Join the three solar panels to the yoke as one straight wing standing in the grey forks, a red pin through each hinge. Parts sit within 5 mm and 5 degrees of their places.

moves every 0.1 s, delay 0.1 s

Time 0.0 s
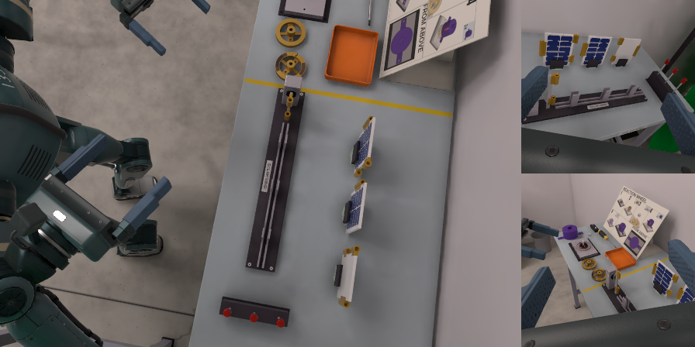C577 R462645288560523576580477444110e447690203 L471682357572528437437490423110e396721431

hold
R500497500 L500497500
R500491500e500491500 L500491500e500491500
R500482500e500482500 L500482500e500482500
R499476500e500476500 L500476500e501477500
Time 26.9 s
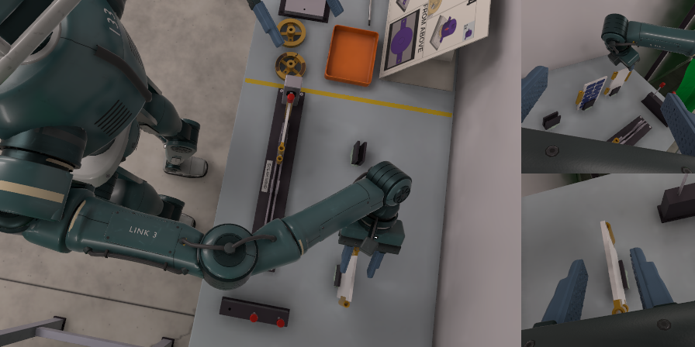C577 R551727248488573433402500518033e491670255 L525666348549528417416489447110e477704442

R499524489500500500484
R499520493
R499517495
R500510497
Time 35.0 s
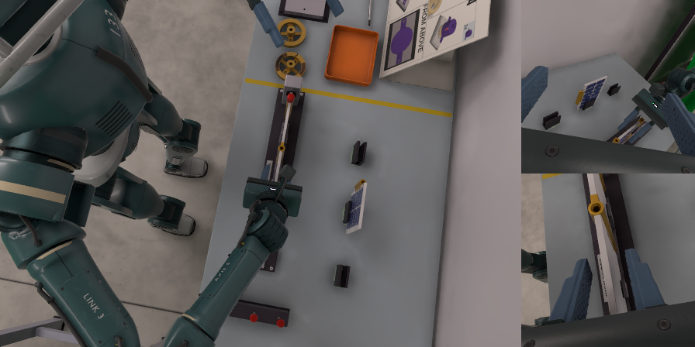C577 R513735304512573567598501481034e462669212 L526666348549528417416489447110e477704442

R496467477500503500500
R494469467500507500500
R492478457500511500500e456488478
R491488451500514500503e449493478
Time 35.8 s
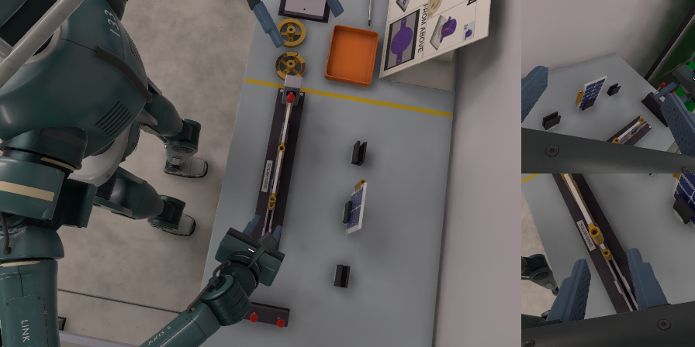C577 R506720268534573560586501450037e424664198 L525666348549528417416489447110e477704442

R490501448500516500500
R490503447500516500505
R490504448500516499500
R490505449500516499506
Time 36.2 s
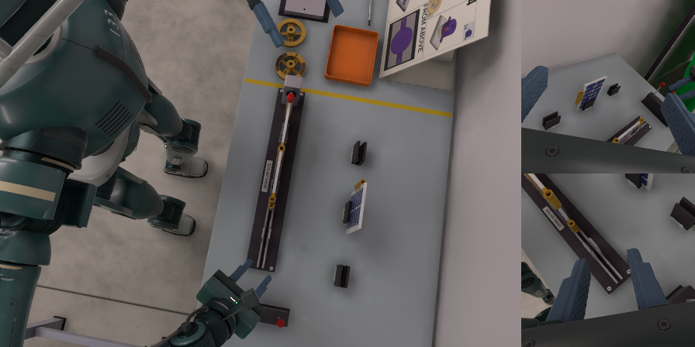C577 R501721246548572550572500431042e404666199 L525666348549528417416489447110e477704442

R491506455500514500500
R493505463500511500500
R495504471500509500500e485504505
R496502479500506500500e489506504
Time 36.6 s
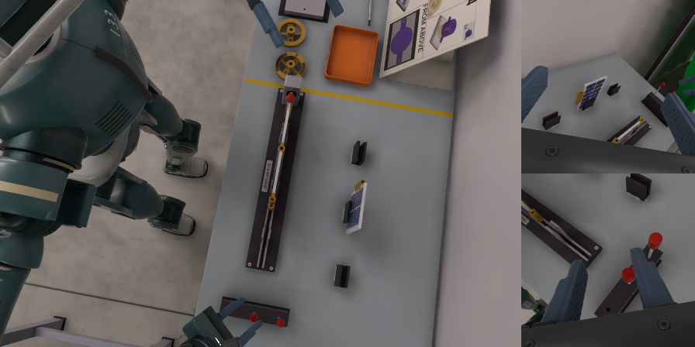C577 R498723231556572542560500420043e395666201 L526666348549528417416489447110e477704442

R498501489500503500500e494504502
Re499499500
hold
hold
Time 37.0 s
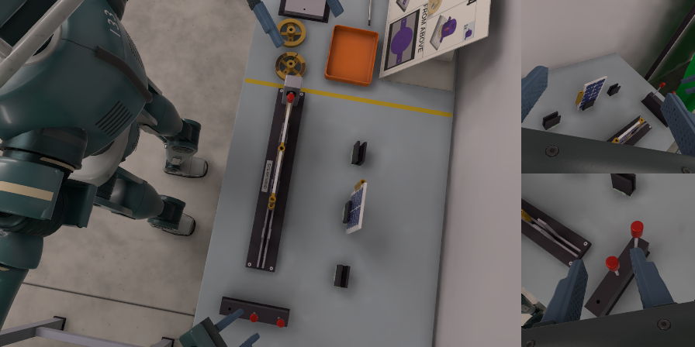C577 R498723227558571540556500417043e392668202 L526666348549528417416489447110e477704442

R504509503501500500495
R508519505501500500488
R510523505501500500500
R508522505501500500494
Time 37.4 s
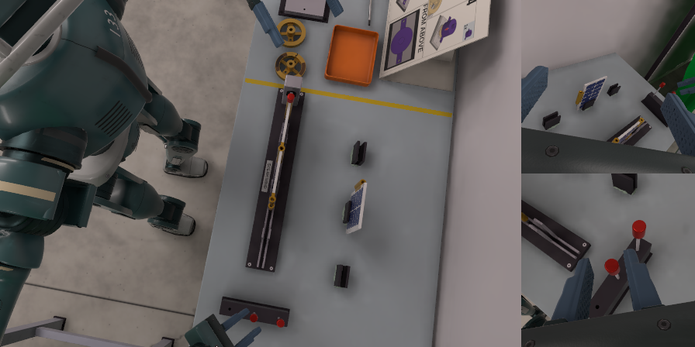C577 R500730228558571541556501417031e397667200 L526666348549528417416489447110e477704442

R506519504
R504515503
R502509502
hold
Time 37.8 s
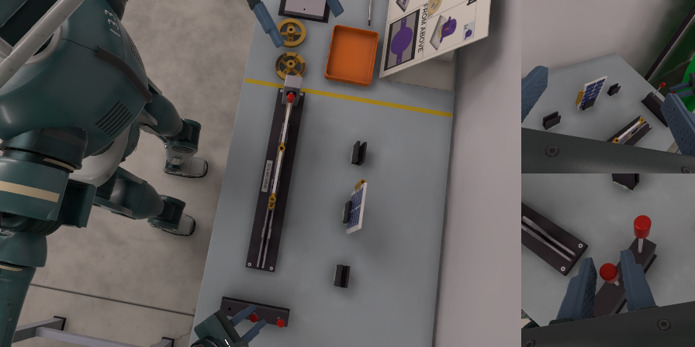C577 R502736230558571541556502417025e402667199 L526666348549528417416489447110e477704442

hold
R500499500501500500475
hold
hold
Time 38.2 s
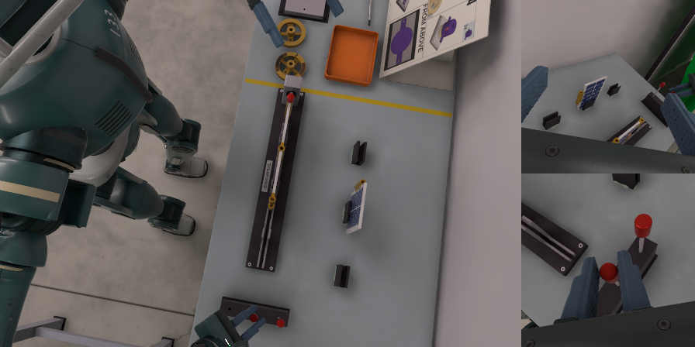C577 R502736230558570541556502417015e402667199 L526666348549528417416490447110e477704442

hold
hold
hold
R500486500
R500472499
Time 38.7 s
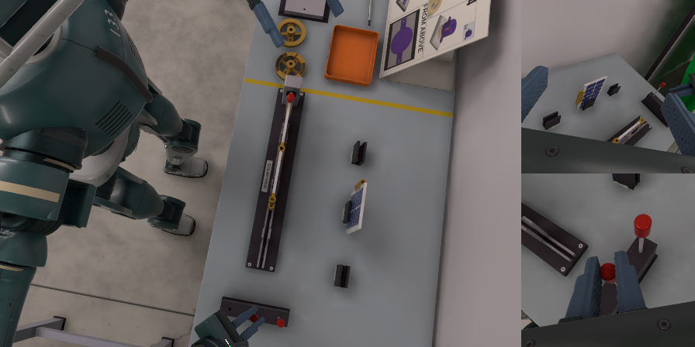C577 R502736230558570541556503417015e402667199 L526666348549528417416489447110e477704442

R500463499
R500461500
R501458507
R504455516
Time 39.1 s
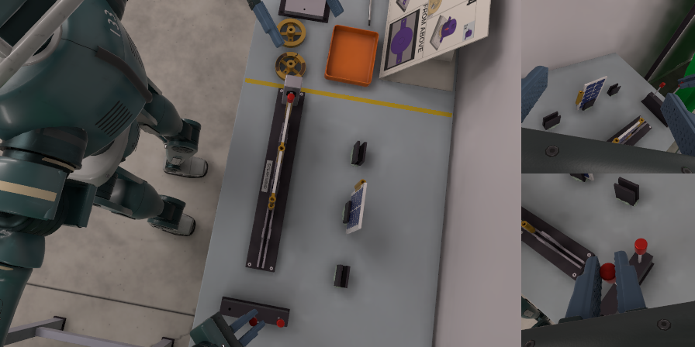C577 R502720230558570541556502417015e397666200 L525666348549528417416490447110e477704442

R507462530499500500500
R510471543
R511478550
R511482551
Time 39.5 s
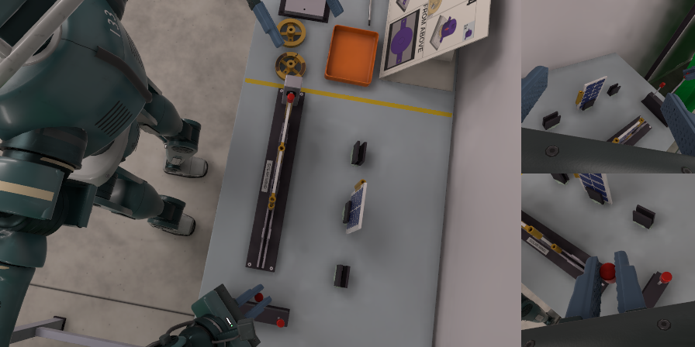C577 R506705244558571540556501417015e401665200 L525666348549528417416489447110e477704442

R511483552500500500500
R511483552e542488499
R511484553e548484502
R511487553e551481506
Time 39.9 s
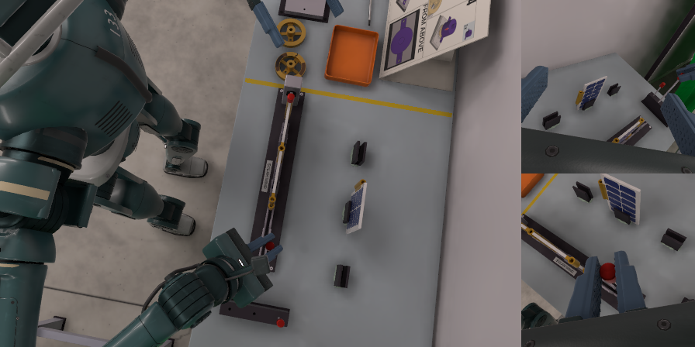C577 R511697269558571540556501417015e422660198 L526666348549528417416490447110e477704442

R510491555500500500500
R510495555
R511499555
R511502554
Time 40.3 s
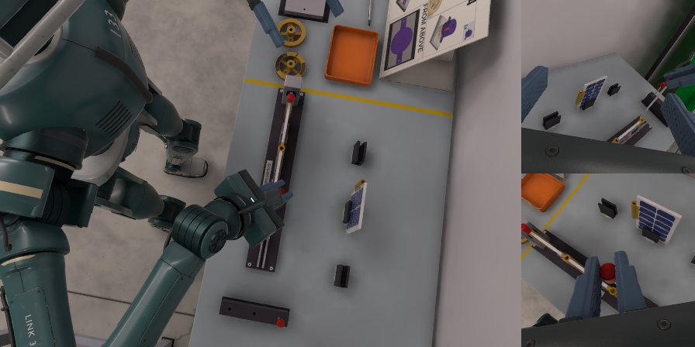C577 R515694289558572539556500417015e440654202 L526666348549528418416489447110e477704442

R509502548
R507502540e539492527
R505501531
R504501522
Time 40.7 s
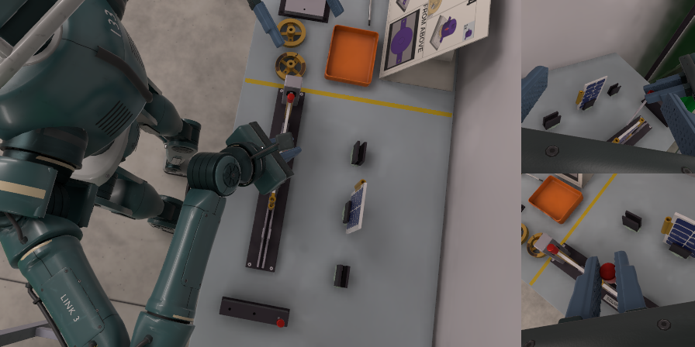C577 R519695310558572539556500417015e465650217 L526666348549528417416490447110e477704442

R502501512
hold
hold
hold
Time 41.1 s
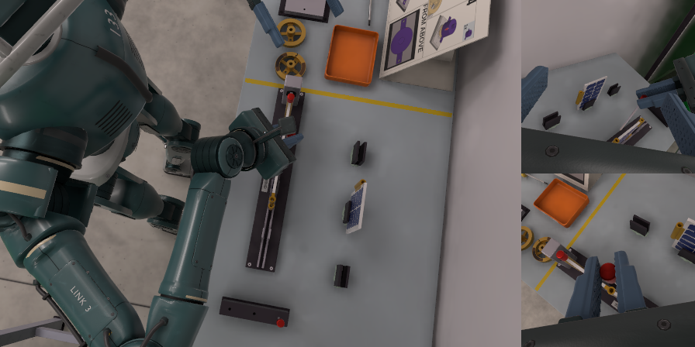C577 R520696313558571539556500417015e468650219 L526666348549528417416490447110e477704442

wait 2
R497503505
R494505509501500500500
R494506509
R496507505
